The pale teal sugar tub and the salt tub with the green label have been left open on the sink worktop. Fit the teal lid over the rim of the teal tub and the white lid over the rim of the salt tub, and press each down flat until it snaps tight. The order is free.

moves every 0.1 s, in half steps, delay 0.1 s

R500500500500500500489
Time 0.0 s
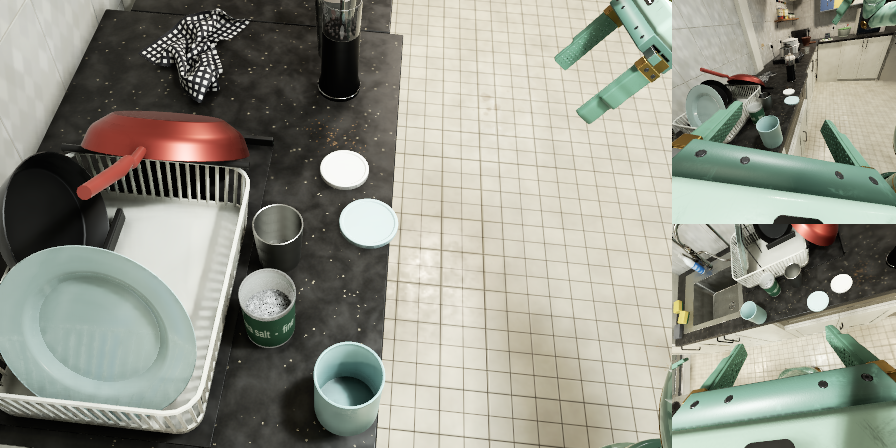C554 R570634397438577485504522597110e619640457 L542656295476520595592537515110e606662194

R493508507
R478520517501500501500
R462536529503498506500e545528508
R448554541504498507500e563534511
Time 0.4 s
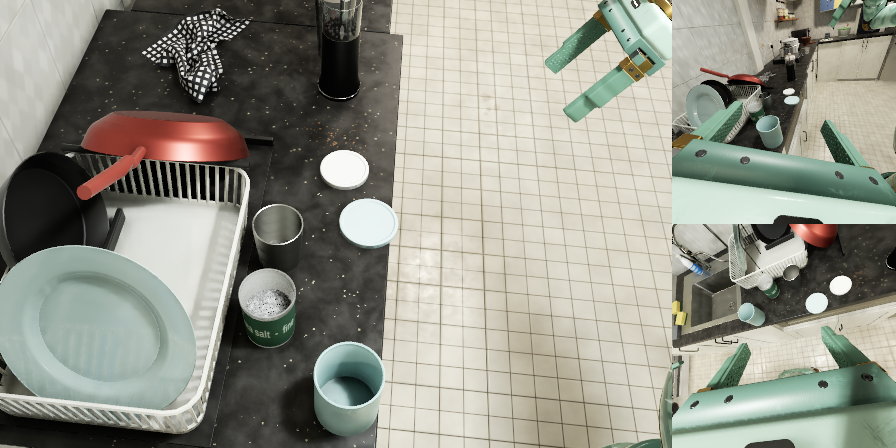C554 R567637400437576486504522598099e621642458 L542656295476520595592537515110e606662194

R444566545505498509500e558546505
R447570542505498512500e543564494
R450574543505498512500e535578485
R447578545506498513500e531580478
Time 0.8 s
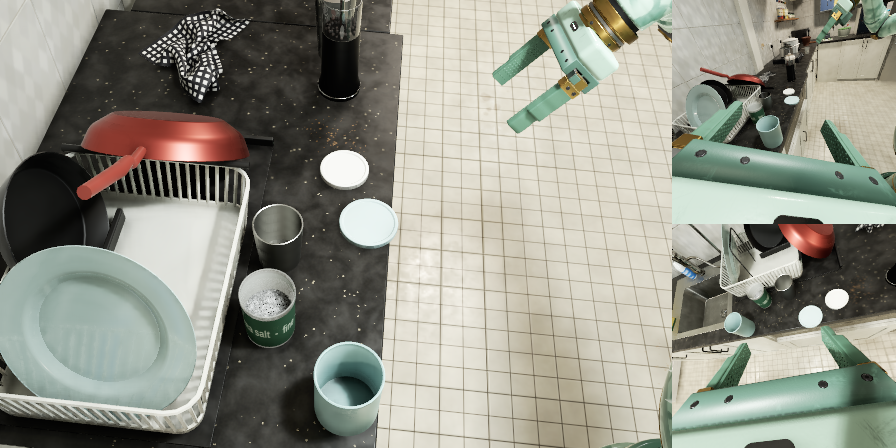C554 R555651409432573487500518598099e632652458 L542656295476520595592537515110e606662194

R439580549509498513500e524580473
R436582552509498513500e519574470
R433582552508498515500
R433582552508498515500
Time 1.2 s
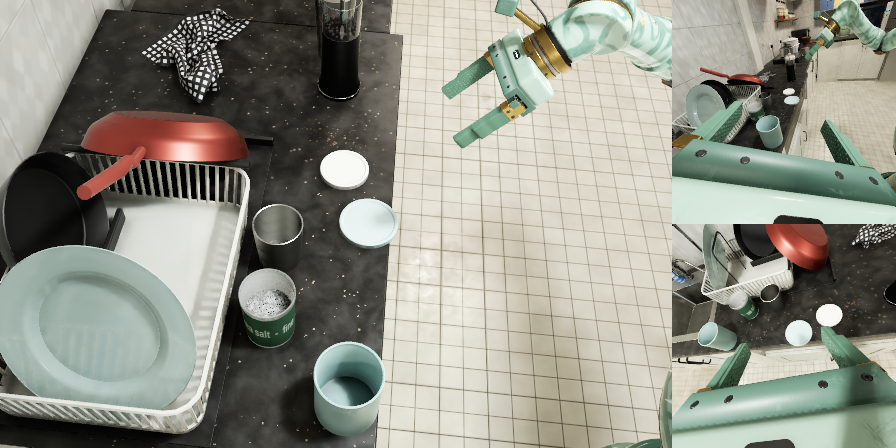C554 R543667419427568489497513599099e637669453 L542656295476520595592537515110e606662194

R433580552509498513500
R435580550509498513500
R432582550508498515500
R434582549506498513500
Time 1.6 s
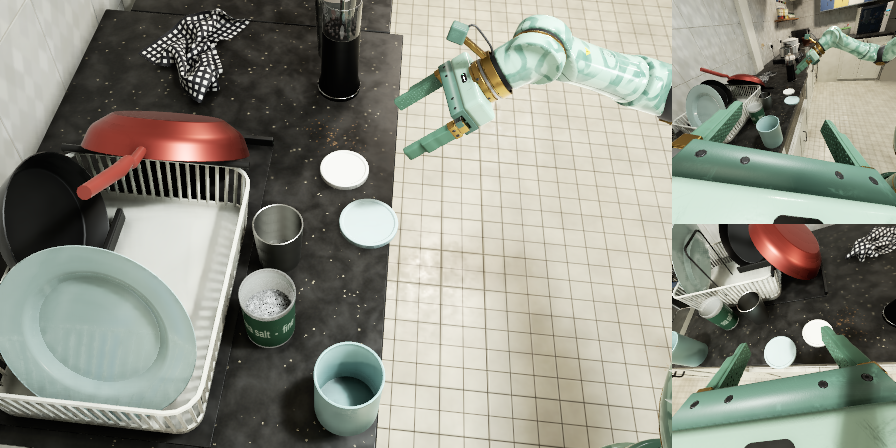C554 R527687432421561491493506600099e637680446 L542656295476520595592537515110e606662194

R436584549506498513500
R439584546507500510500
R447582540504500507500
R465566526
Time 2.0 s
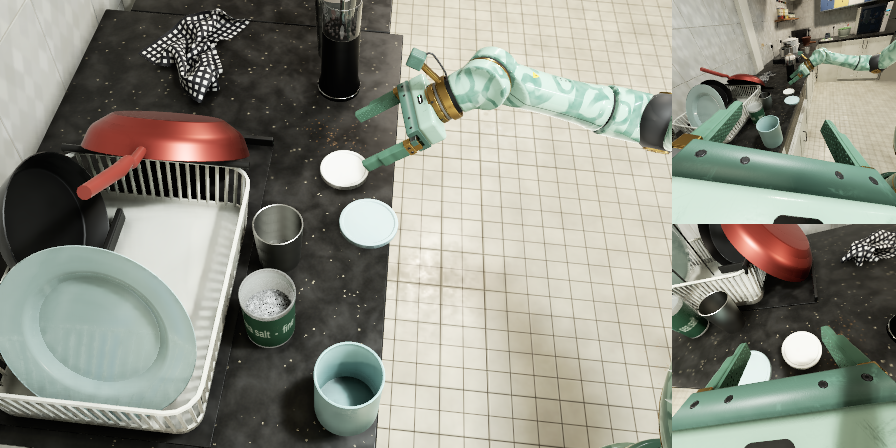C554 R514706443417555492491501600099e631688439 L542656295476520595592537515110e606662194

R482548513e483518475
R493524504e492512483 L503498500
R499508499501500501500
hold
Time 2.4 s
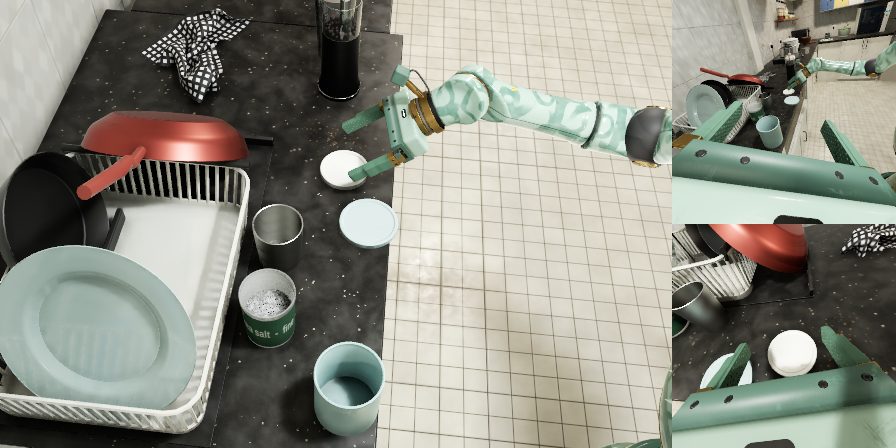C554 R510714445416554492491500600099e627691434 L542656295476520595592537515110e606662194

hold
R496510501
R491522502
R490534504
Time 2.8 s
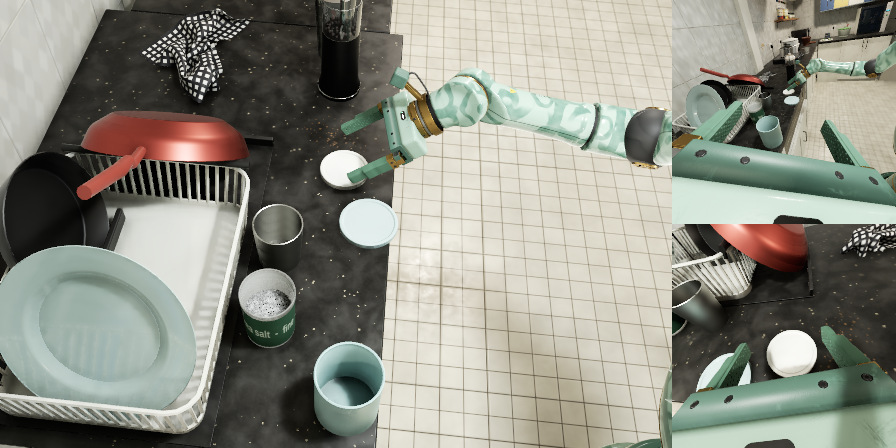C554 R509716445416554492491500600099e627691434 L543656295476520595592537515110e606662194

R488540505
R493536504
R499526501
R500512500
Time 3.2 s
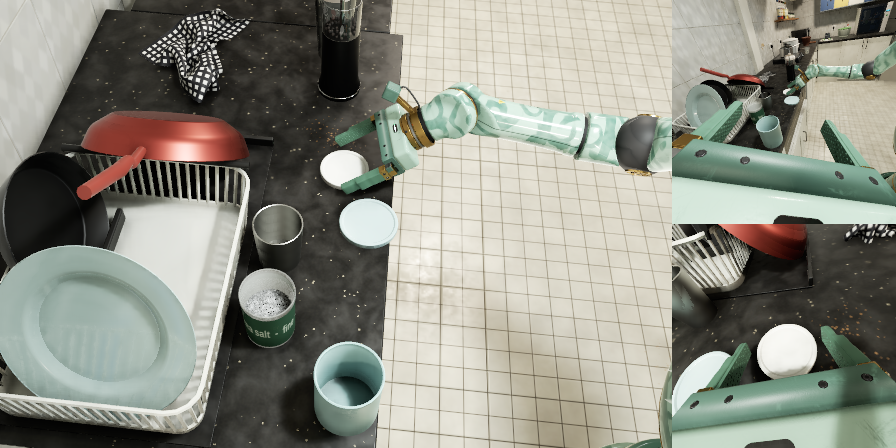C554 R507724446416554492491500600099e624693431 L542656295476520595592537515110e606662194

hold
hold
R500498500500502500469
hold
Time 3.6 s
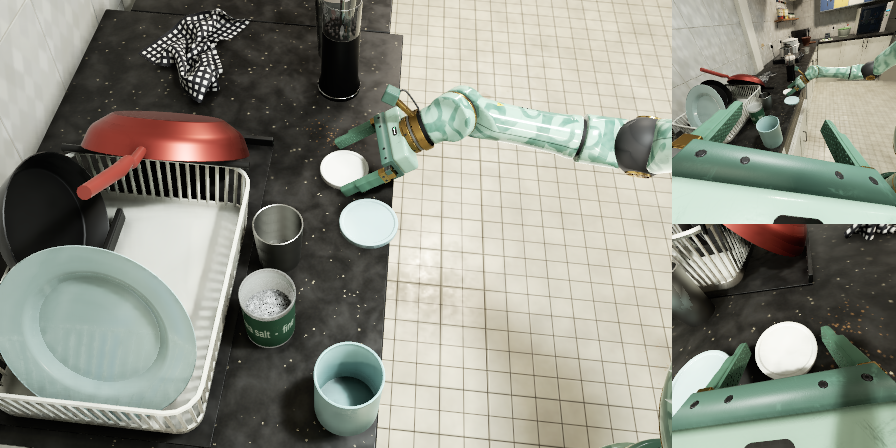C554 R507725446416554493491500600096e623693431 L542656295476520595592537515110e606662194

R503500500500500500500
hold
hold
R500498500
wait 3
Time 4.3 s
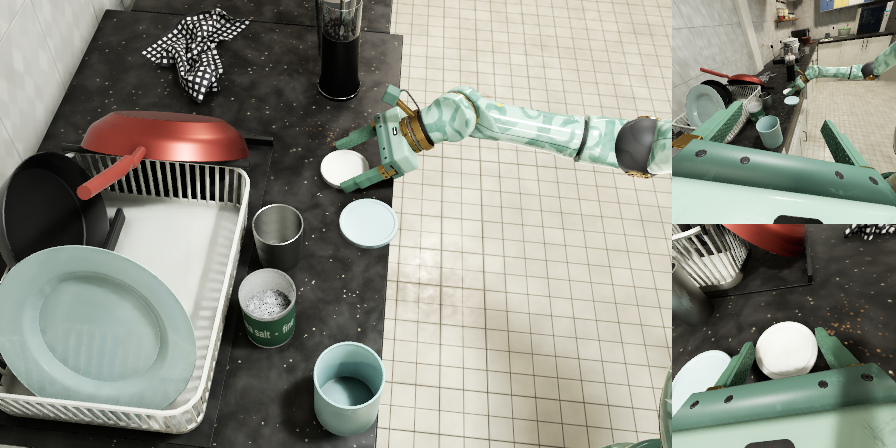C554 R507725446416554493491500600084e624693431 L542656295476520595592537515110e606662194

R500480497
R498460491
R493442471500496500500
R487430450500492500500
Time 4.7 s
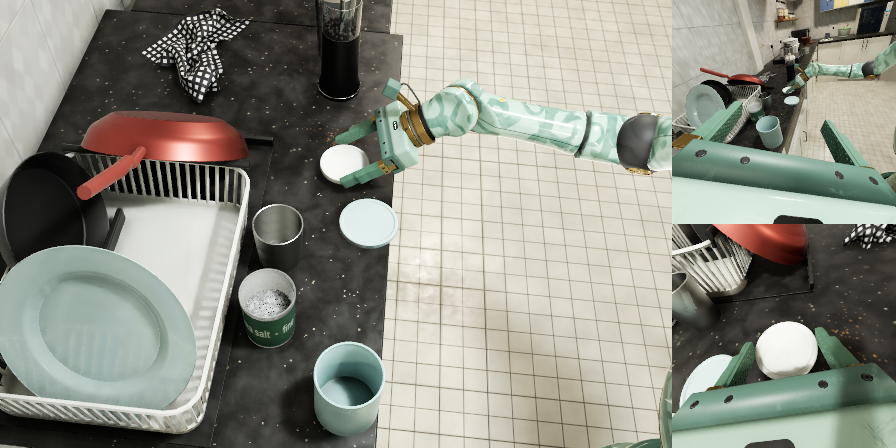C554 R507720445416554493491500600084e624693432 L542656295476520595592537515110e606662194

R484430434500488500500
R481436425500486500500
R480442418500484500500e469494493
R479450411500484500500
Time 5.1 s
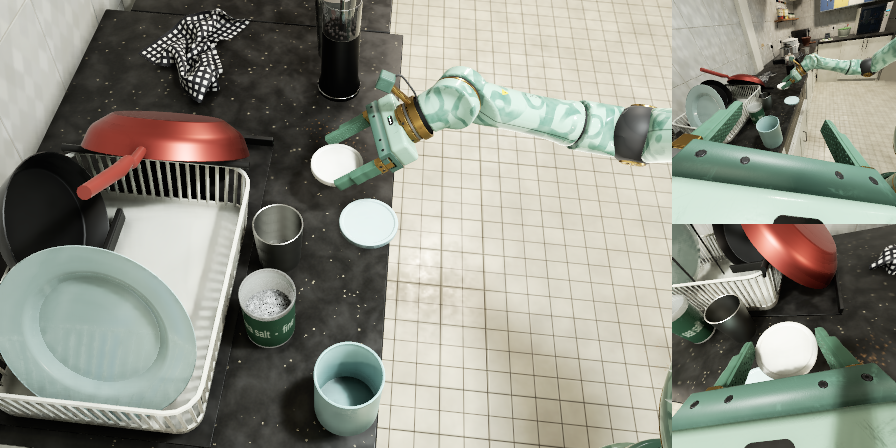C554 R503705430417554486483500598084e621690434 L542656295476520595592537515110e606662194

R478458407500482500500
R477466405499482501500
R477474405499482501500
R477480402500484500500
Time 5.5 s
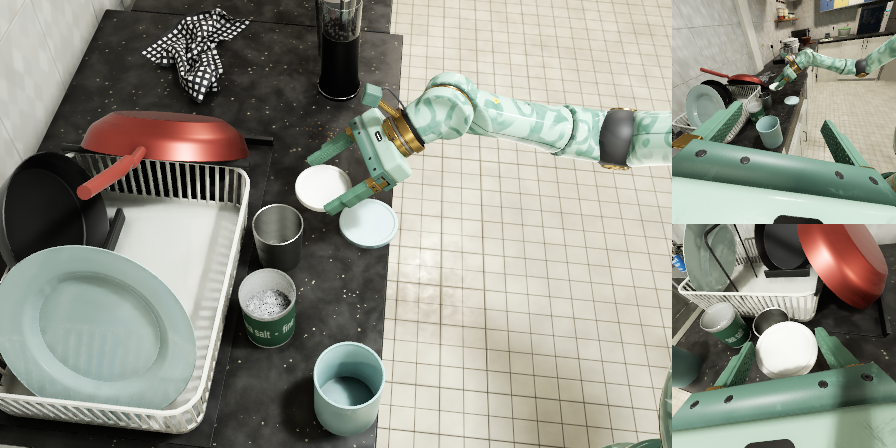C554 R498698412419554476472500596084e612689430 L542656295476520595592537515110e606662194

R477486402500484500500
R478492407500486500500
R483496427500490500500
R487498450500492500500e479504471
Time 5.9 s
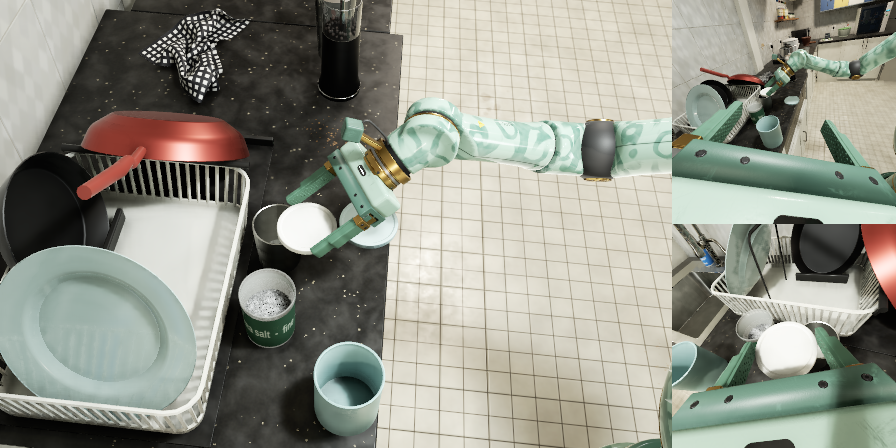C554 R492695389423554467460500592084e603688424 L542656295476520595592537515110e606662194

R496498474
hold
hold
hold
R492500491
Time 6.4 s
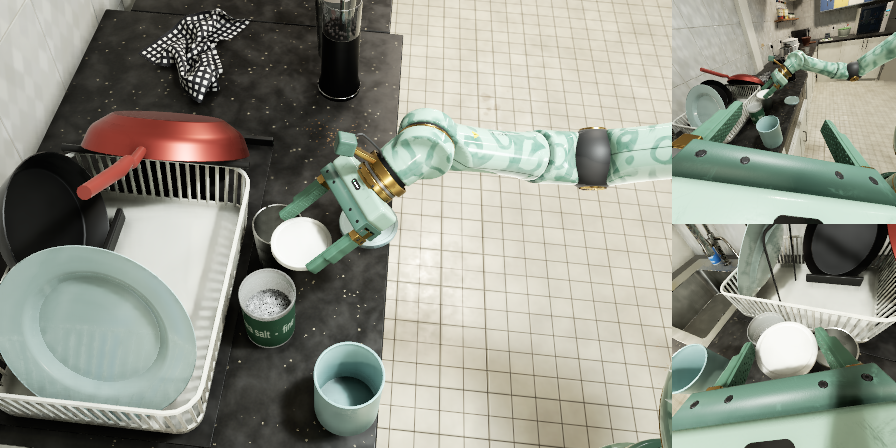C554 R491695384424554465458500591084e600689420 L542656295476520595592537515110e606662194

R483500478
R472502460
R466506450
R465510448
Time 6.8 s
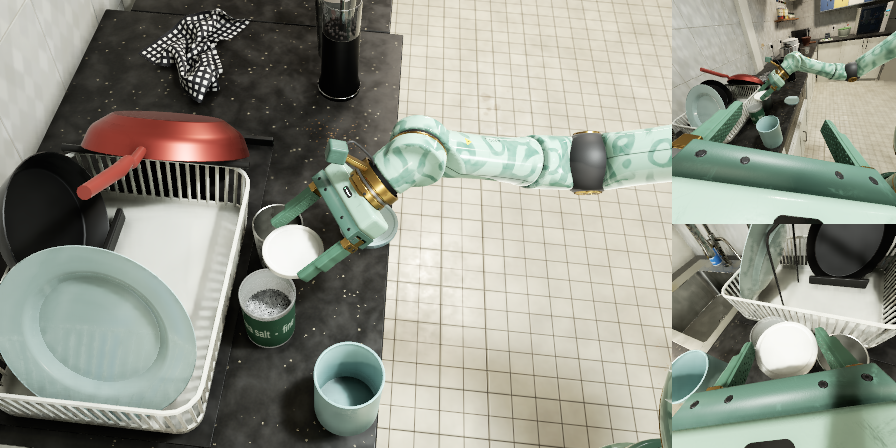C554 R488695381424554464458500591084e596688416 L542656295476520595592537515110e606662194

R467514451e470488470
R476520468e481492482
R488522484e494500487
R497514494e500504494
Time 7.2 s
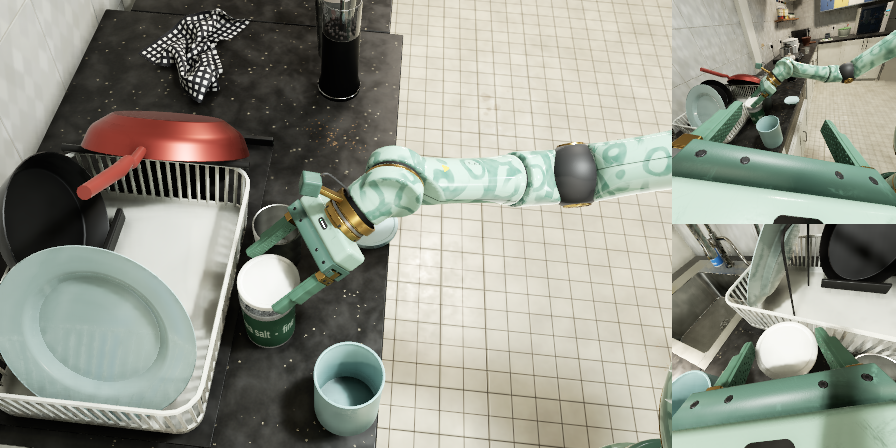C554 R480699370424554465458500591084e590686409 L542656295476520595592537515110e606662194

hold
hold
hold
R500502500
R501504501
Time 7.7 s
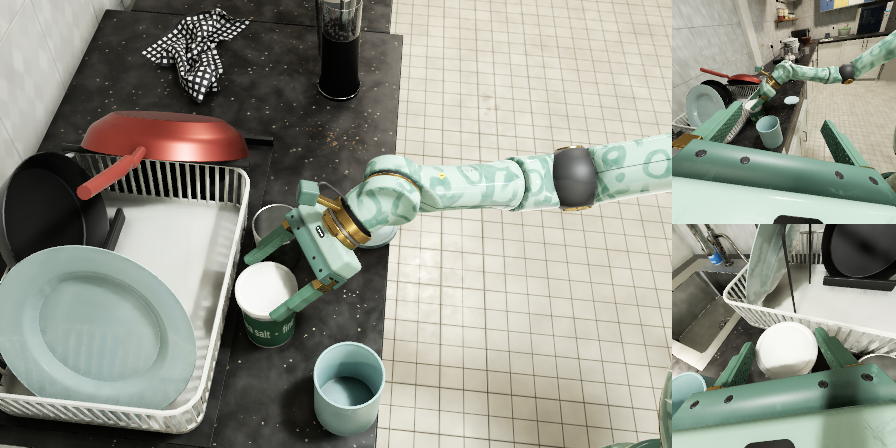C554 R480700369424554465458500591084e590687408 L542656295476520595592537515110e606662194

R503506500
R500508500
R500512500
R501514499
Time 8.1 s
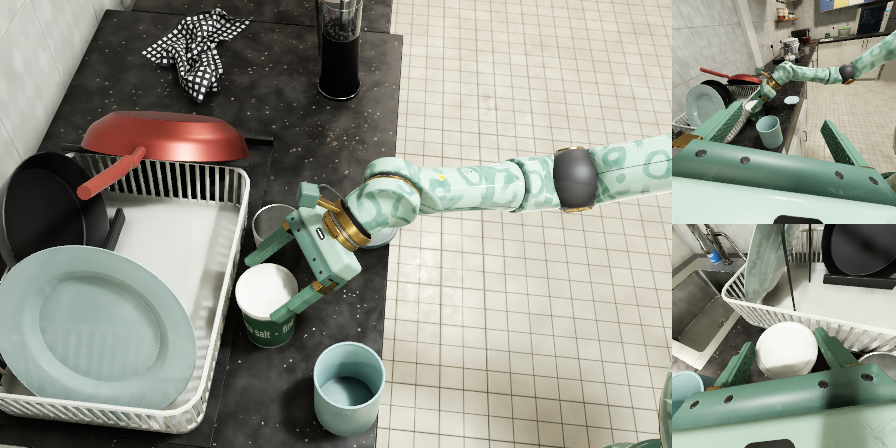C554 R480702369424554465458500591084e590687408 L542656295476520595592537515110e606662194

R503516500
R500522500
R500522500
R500522500500500497500
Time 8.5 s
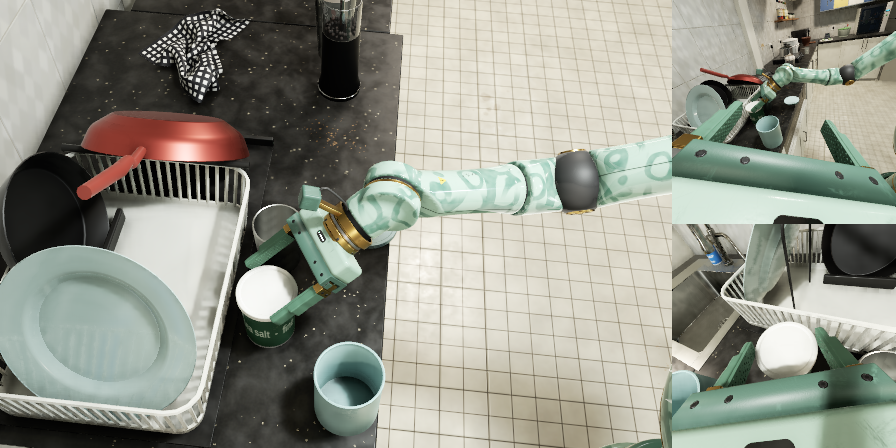C554 R480703369423553464458499591084e591688407 L543656295476520595592537515110e606662194

hold
hold
R500512500
R500504500502500496515
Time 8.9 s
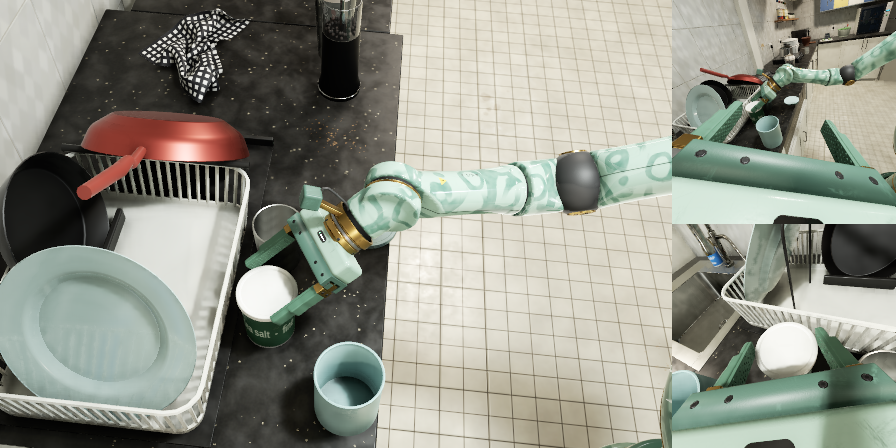C554 R480703369422552464458500591084e591688407 L543656295476520595592537515110e606662194

hold
R500494500
hold
hold
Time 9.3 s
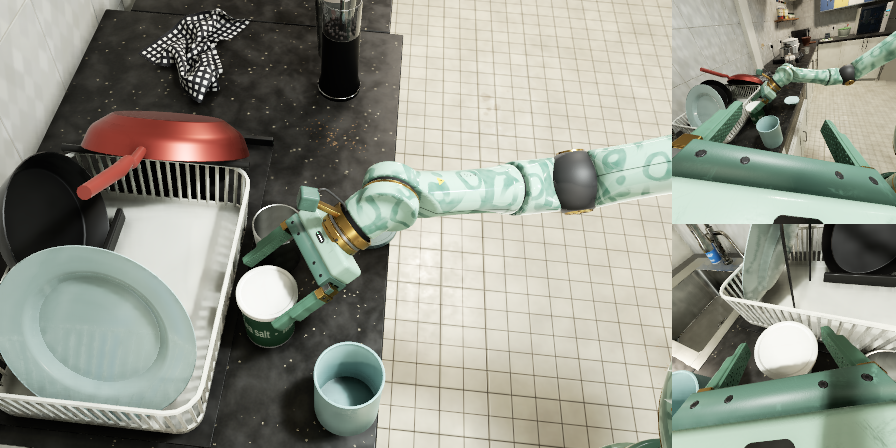C554 R480703369423553464458500591099e591688408 L542656295476520595592537515110e606662194

R500500500
hold
hold
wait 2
R503478503
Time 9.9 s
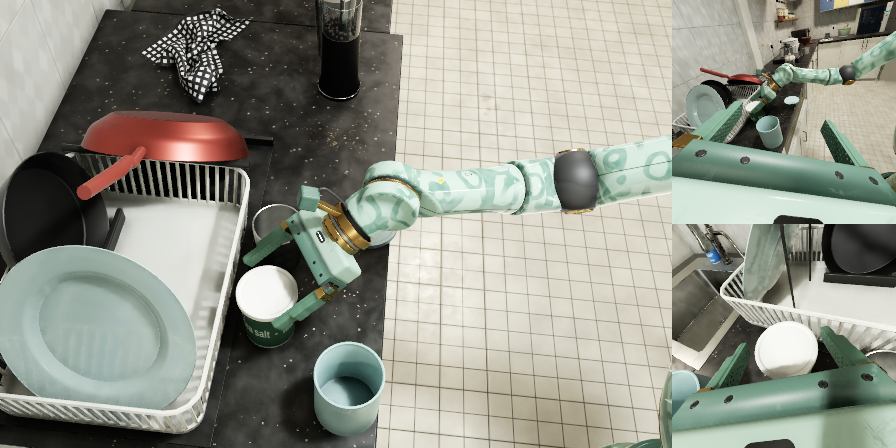C554 R480703369423554464458500591099e590688408 L542656295476520595592537515110e606662194

R509458510
R531454537500502500500
R553464565501506499511
R569488583500508497500
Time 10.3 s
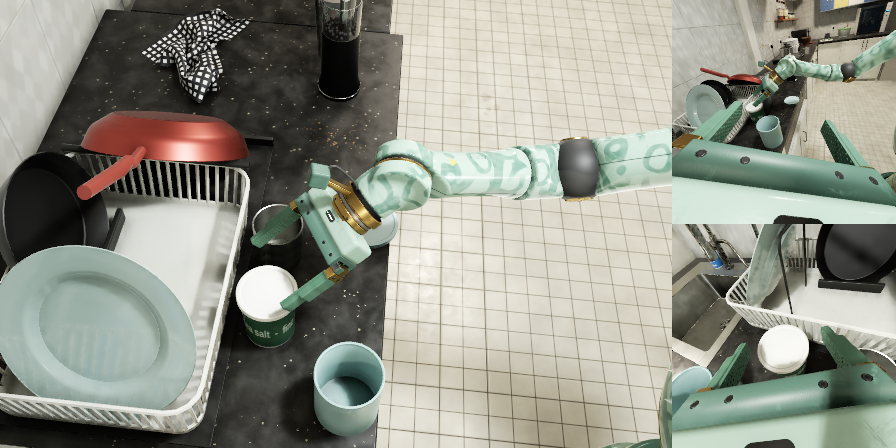C554 R484695375423554466459500591099e592686413 L542656295476520595592537515110e606662194

R574512589499508499500
R574528592499510499500e589520557
R574536592501512499500e592516549
R574540592501512499500e595508546
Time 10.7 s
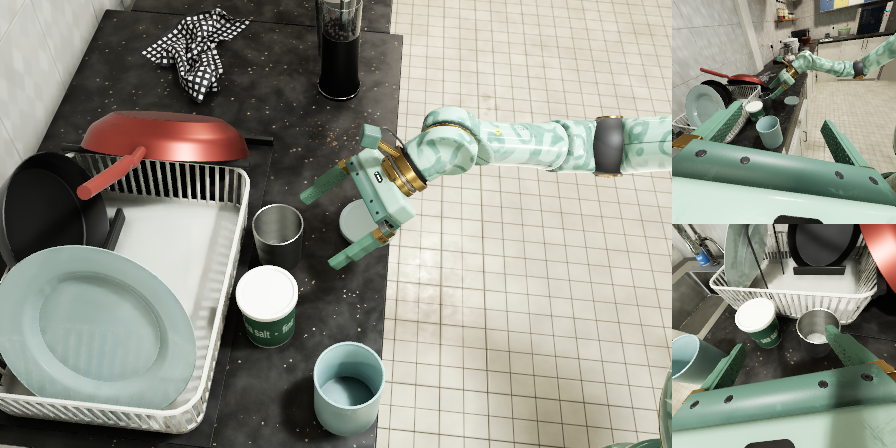C554 R500698394421554471466500594110e608689427 L542656295476520595592537515110e606662194

R573542590500510497500e595502543
R569550586499510499500
R564556577500508500500
R545554553
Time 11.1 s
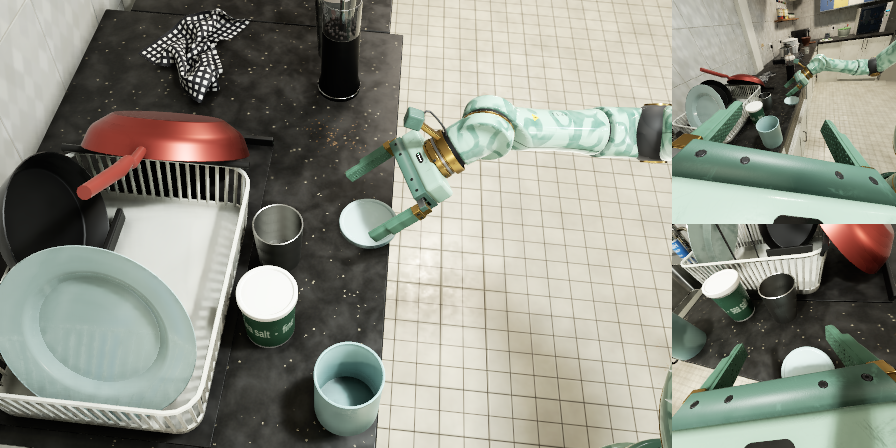C554 R514706410420555477472500596110e628690435 L543656295476520595592537515110e606662194

R523546528501502499500
R508528512
hold
hold
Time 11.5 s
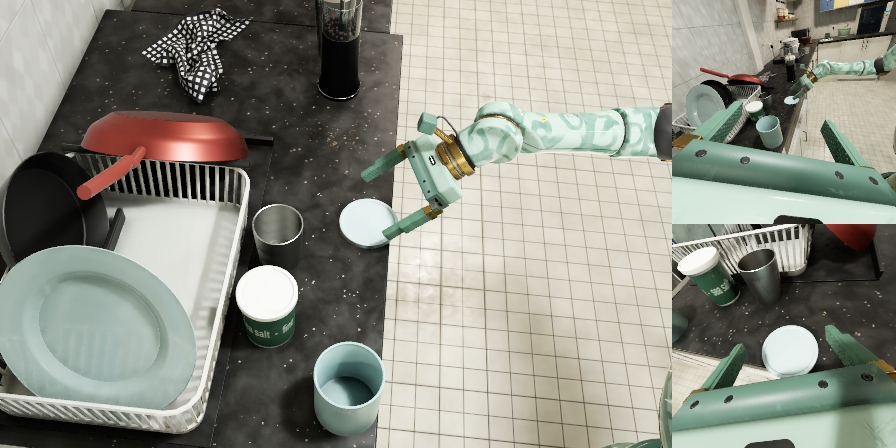C554 R520716418419555479474500597110e637691437 L542656295476520595592537515110e606662194

hold
hold
R496510498
R490522498
R487532498
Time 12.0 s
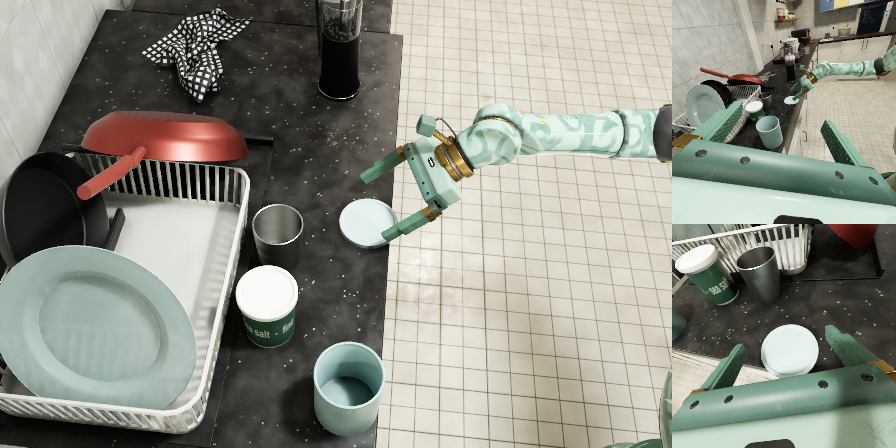C554 R520717418420555479474500597110e636691436 L542656295476520595592537515110e606662194

R486536496
R490532498
R497524500
R500512500
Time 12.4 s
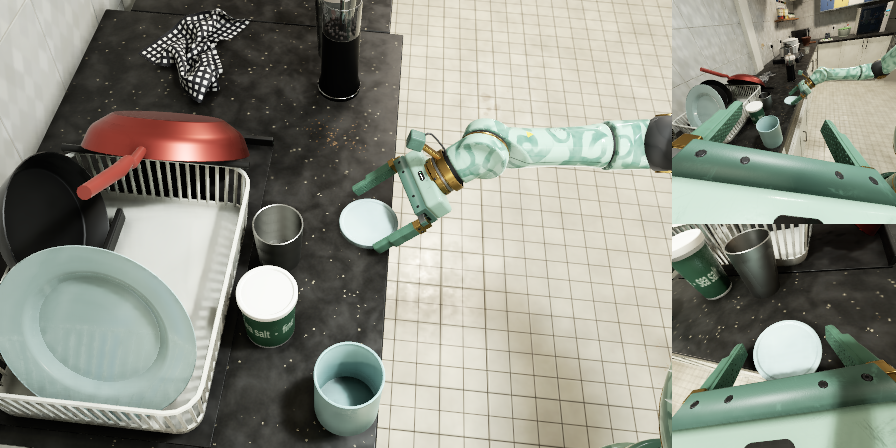C554 R517724417420556479474500597110e634693433 L542656295476520595592537515110e606662194

hold
hold
R500498500500500500470
hold
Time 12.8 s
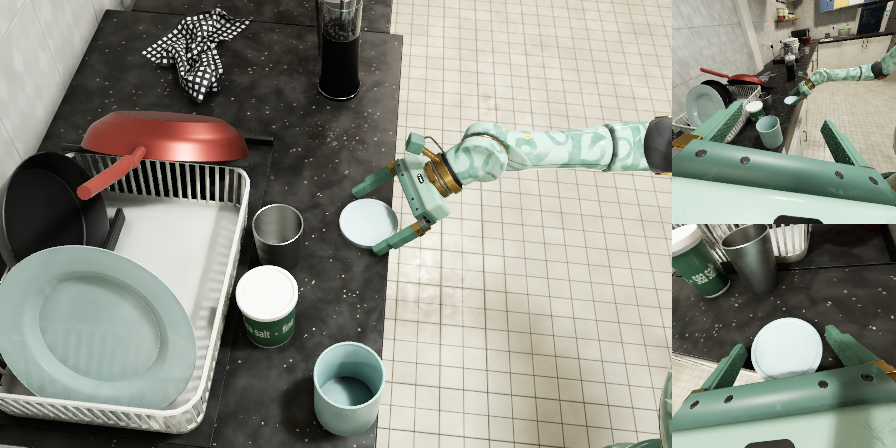C554 R517725417420556479474500597107e634694433 L542656295476520595592537515110e606662194

hold
R501500501
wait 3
R500478497
R499454487
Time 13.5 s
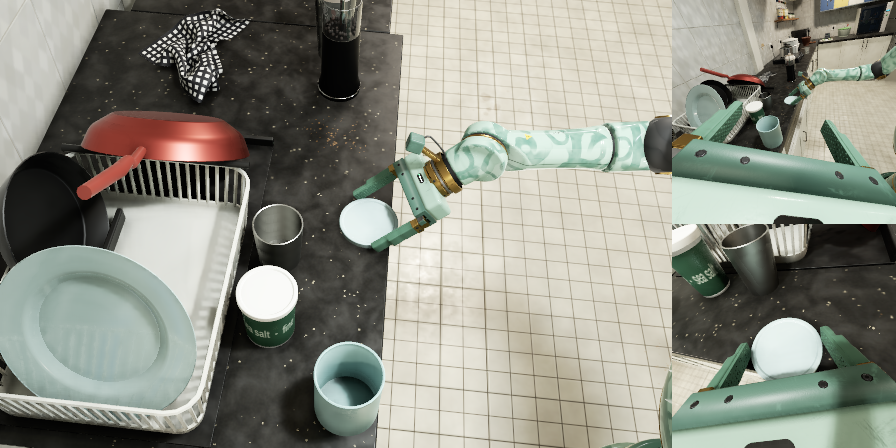C554 R517725417420556479474500597097e634694433 L542656295476520595592537515110e606662194

R499432466500492500500
R496422445500484500500
R494422425500476500500
R493428415500470500500
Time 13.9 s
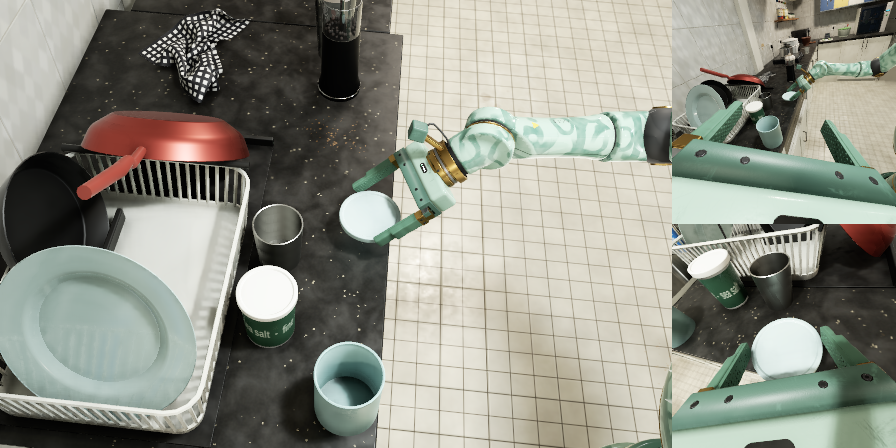C554 R517712411421555475469500595097e631691436 L543656295476520595592537515110e606662194

R495436405499468501500
R496446399499466501500
R494458395500466500500
R493468391499466499500e436498471
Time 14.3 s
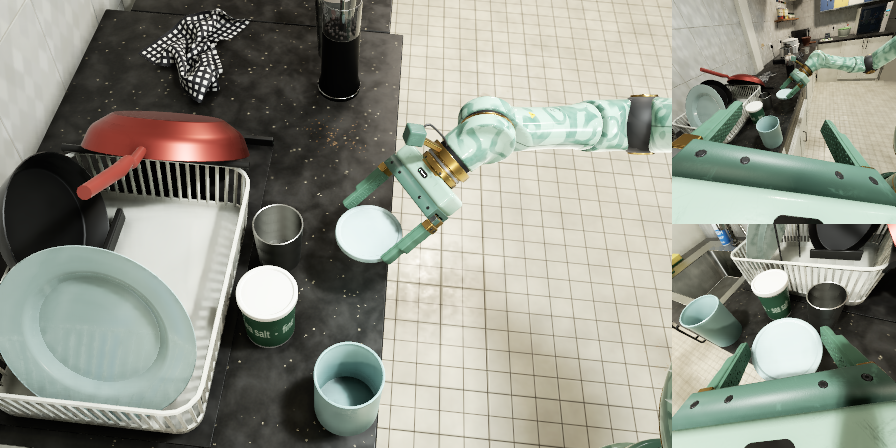C554 R515700393427555460452499588097e621687437 L542656295476520595592537515110e606662194

R495478389499468499500e438504461
R495486392500470500500
R495492413500478500500
R498496440499486501500
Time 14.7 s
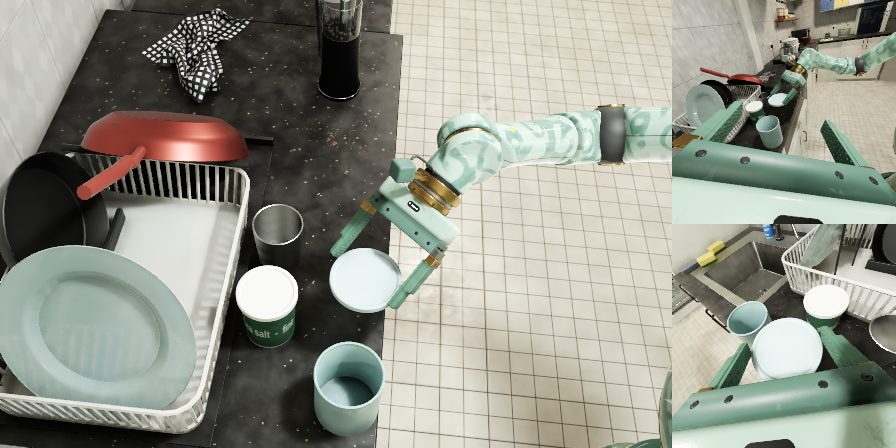C554 R513694367441556442430500571097e607687429 L542656295476520595592537515110e606662194

R500498470
R502500490500498500500
hold
hold
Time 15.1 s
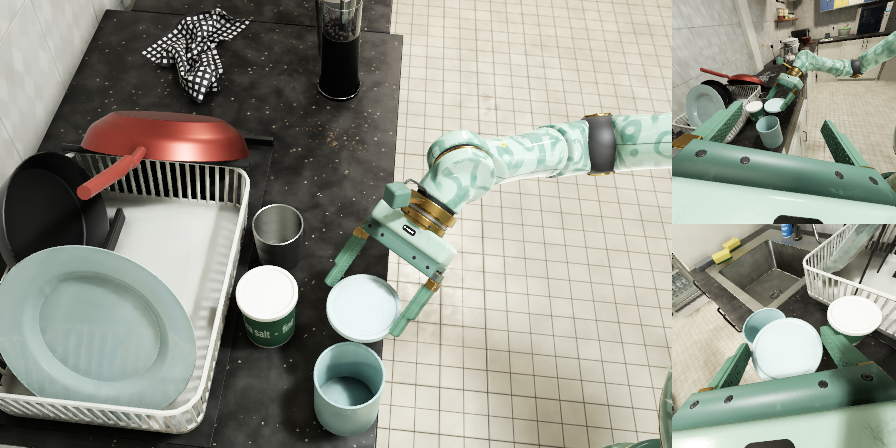C554 R513694358444555438426500567097e603687426 L542656295476520595592537515110e606662194

R496500487
R493500471
R490500453
R488504441
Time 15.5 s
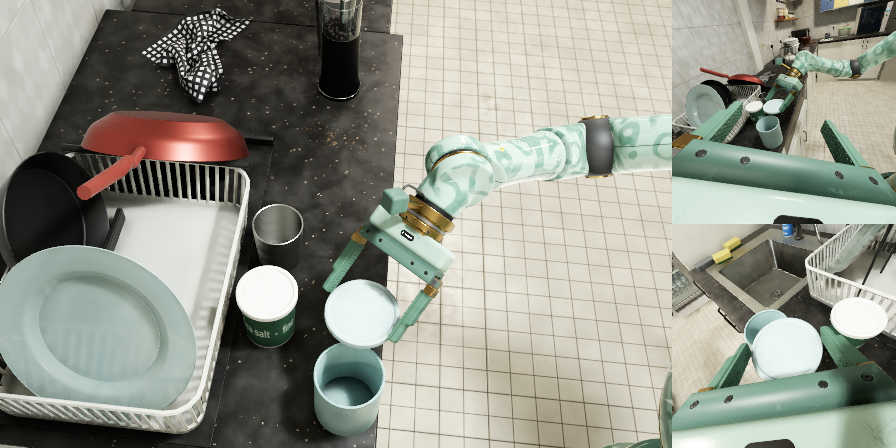C554 R512694356445555438425500567097e601687424 L542656295476520595592537515110e606662194

R485510435
R488514438
R492520456
R496520477
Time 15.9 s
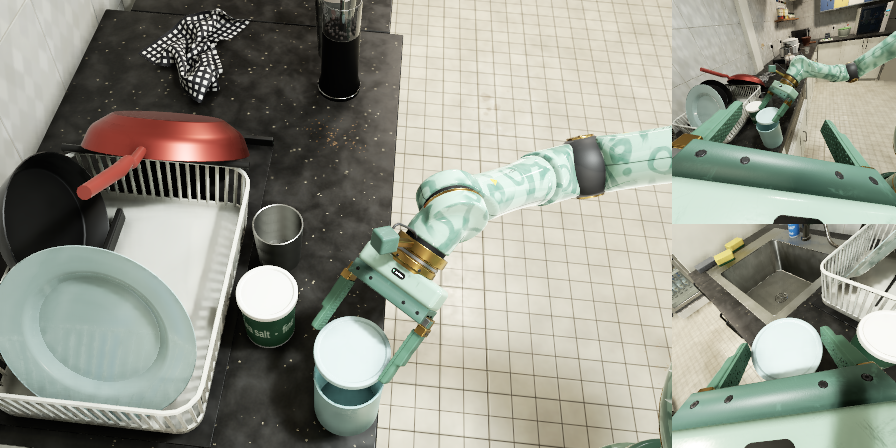C554 R508696342445556438425500567097e596689415 L542656295476520595592537515110e606662194

R500514492
hold
hold
hold
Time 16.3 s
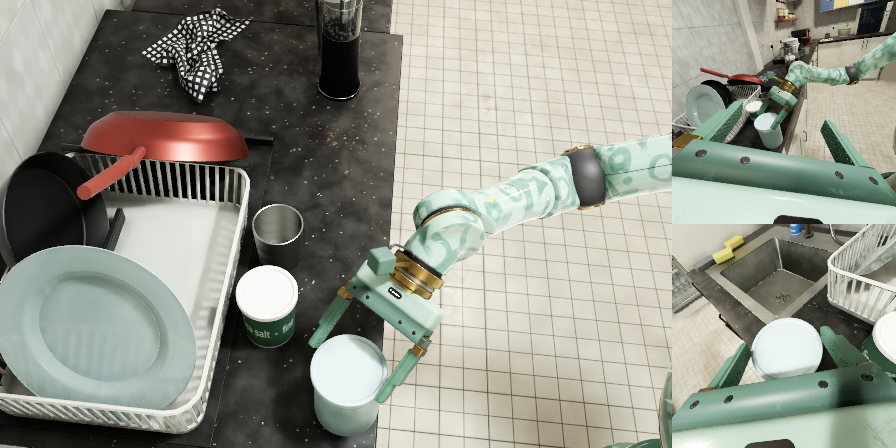C554 R508699339445556438426500567097e595690412 L542656295476520595592537515110e606662194

R500500500
R501502499
R503506500
R501508501
R500512500
R500516500
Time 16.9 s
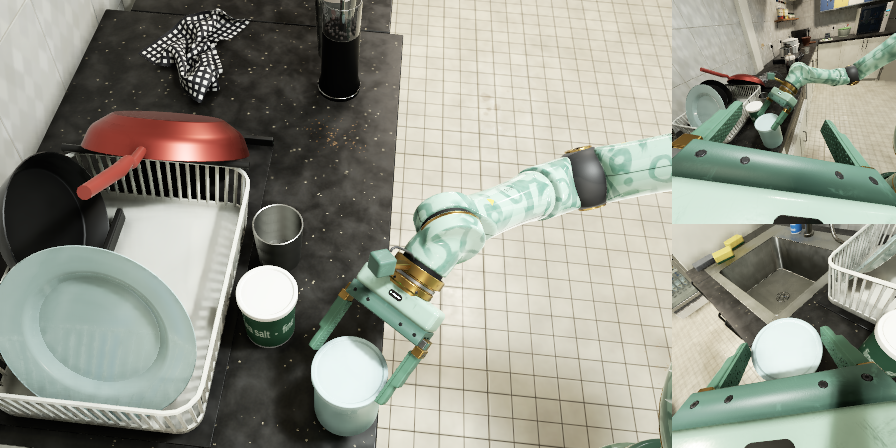C554 R508700339445555438425500567097e596690412 L542656295476520595592537515110e606662194

R500522500
R499520499
R500520500
hold
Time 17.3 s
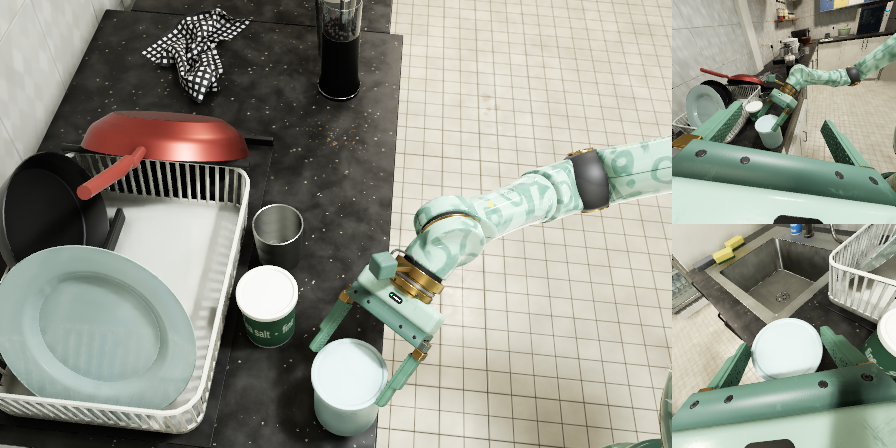C554 R508702339444554437425500567097e597691411 L543656295476520595592537515110e606662194

hold
R499510501
R500502500503500497513
R500500500e499500496
hold
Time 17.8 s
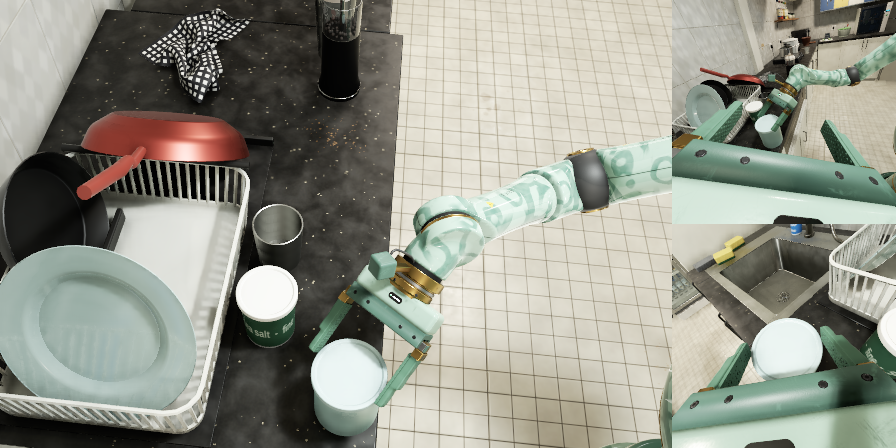C554 R508702339444555437425500567103e597691412 L543656295476520595592537515110e606662194

hold
R503494500
R503478503
R505458506
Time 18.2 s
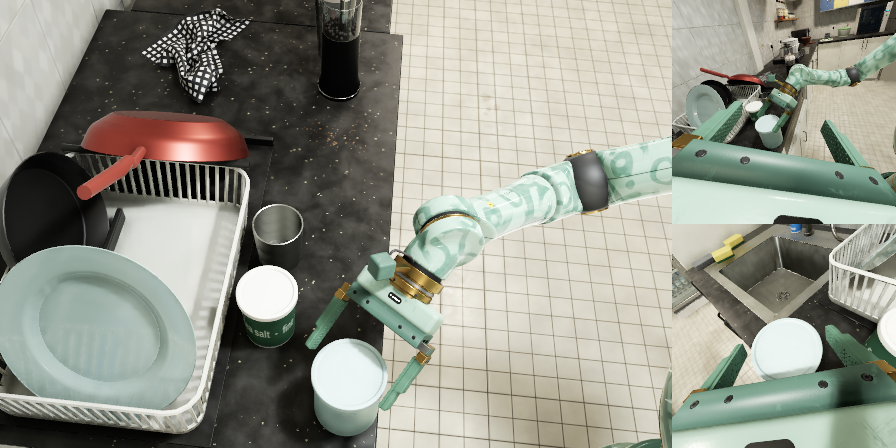C554 R508701339445555438425500567110e597691411 L543656295476520595592537515110e606662194

R517438519
R532428536
R541432549
R547442555
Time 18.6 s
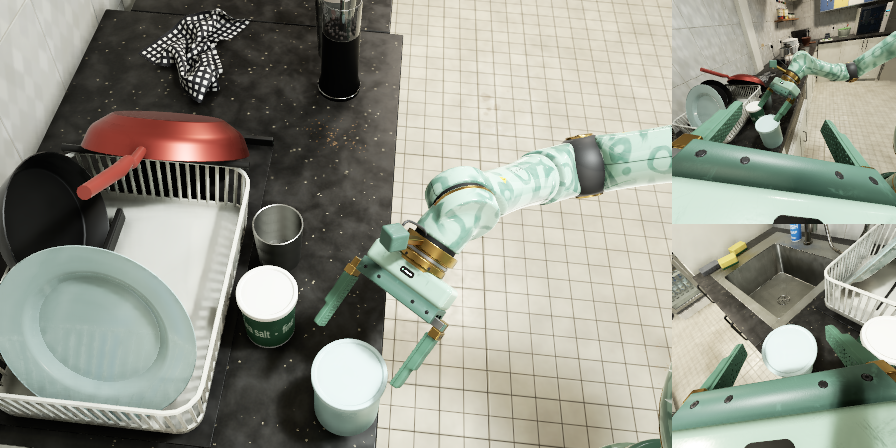C554 R512689343444555438426500567110e596687417 L542656295476520595592537515110e606662194

R544460549
R535474536
R519486521
hold
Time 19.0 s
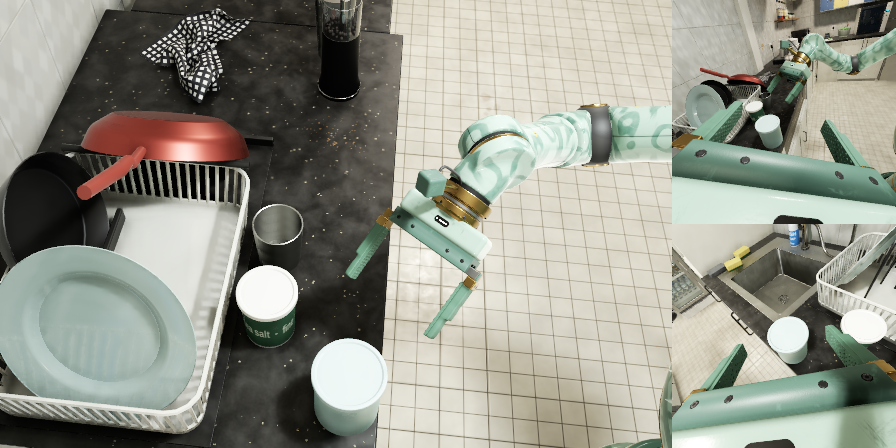C554 R521680353444555438426500567110e601683428 L543656295476520595592537515110e606662194

hold
hold
R501498499
hold
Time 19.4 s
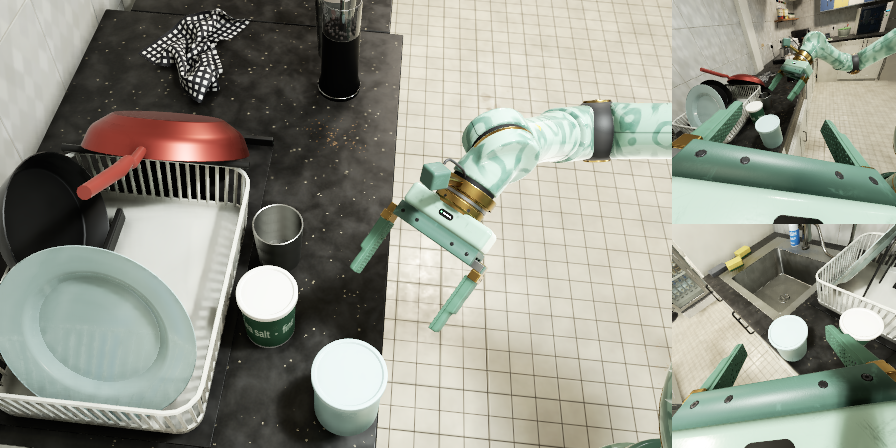C554 R521679354444555438425500567110e601683429 L542656295476520595592537515110e606662194

hold
hold
hold
hold
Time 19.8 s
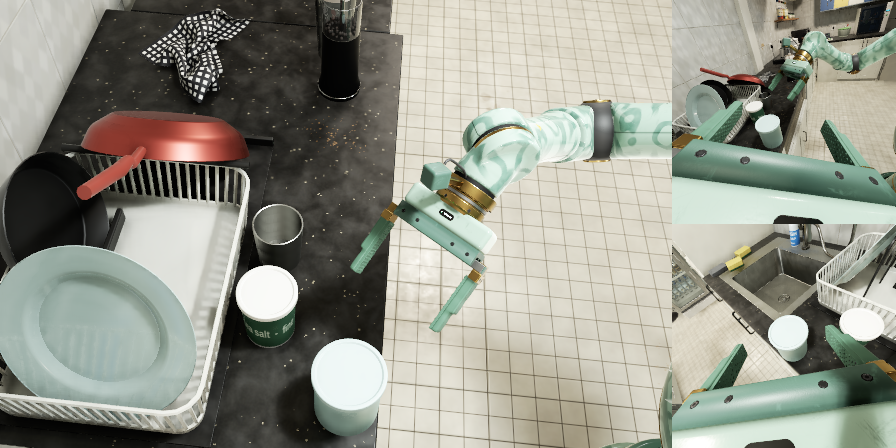C554 R521679354444555438425500567110e601683428 L542656295476520595592537515110e606662194

hold
hold
hold
hold
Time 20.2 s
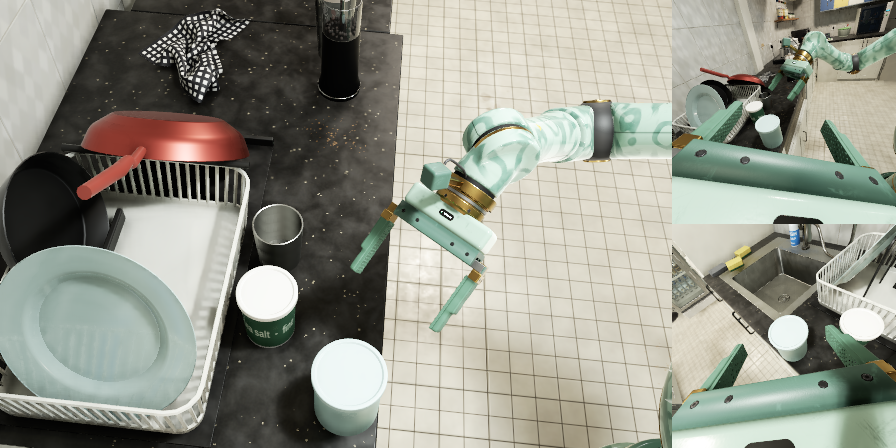C554 R521679354444555438425500567110e601683428 L542656295476520595592537515110e606662194

done
